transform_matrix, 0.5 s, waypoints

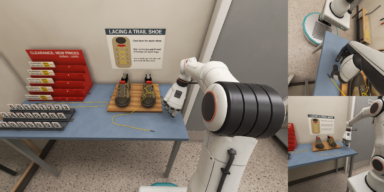R 560 -29 44, 37 -1 -93, -84 43 -34, 3, tips 25 49 154, 25 86 156, 9 61 104, -14 57 93, -30 56 84. Base. Camera 27 158 587, 78 1 -63, 2 -100 0
matrix: -0.405 -0.836 0.370 0.560 -0.901 0.434 -0.007 -0.029 -0.155 -0.337 -0.929 0.044; gripper: 0.003; thumb: 0.025 0.049 0.154; index: 0.025 0.086 0.156; middle: 0.009 0.061 0.104; ring: -0.014 0.057 0.093; little: -0.030 0.056 0.084
base: 0.000 0.000 0.000

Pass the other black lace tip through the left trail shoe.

matrix: -0.185 -0.973 0.136 0.448 -0.982 0.189 0.015 0.112 -0.040 -0.131 -0.991 0.034; thumb: 0.025 0.049 0.155; index: 0.025 0.084 0.157; middle: 0.009 0.062 0.106; little: -0.029 0.056 0.085
